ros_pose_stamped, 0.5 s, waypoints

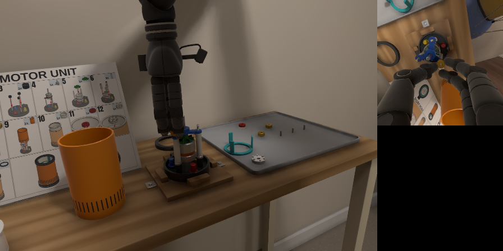R 548 -15 136, 0 -1 -100, -74 68 0, 6, tips 0 -16 176, 15 18 178, -15 7 175. Base. Camera 163 308 307, 68 -66 -32, -71 -70 -7
pose: {position: {x: 0.5484, y: -0.0154, z: 0.1358}, orientation: {x: 0.403, y: -0.915, z: 0.004, w: 0.004}}
gripper: {position: 0.0063}
thumb: {thumb_x: 0.0000, thumb_y: -0.0164, thumb_z: 0.1760}
index: {index_x: 0.0152, index_y: 0.0179, index_z: 0.1781}
middle: {middle_x: -0.0152, middle_y: 0.0069, middle_z: 0.1746}
base: {forward: 0.0000, left: 0.0000, turn_left: 0.000}

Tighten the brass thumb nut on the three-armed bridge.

pose: {position: {x: 0.5495, y: -0.0151, z: 0.1352}, orientation: {x: 0.326, y: -0.945, z: 0.002, w: 0.005}}
gripper: {position: 0.0112}
thumb: {thumb_x: 0.0000, thumb_y: -0.0190, thumb_z: 0.1763}
index: {index_x: 0.0152, index_y: 0.0214, index_z: 0.1783}
middle: {middle_x: -0.0152, middle_y: 0.0092, middle_z: 0.1743}
base: {forward: 0.0001, left: 0.0000, turn_left: 0.000}
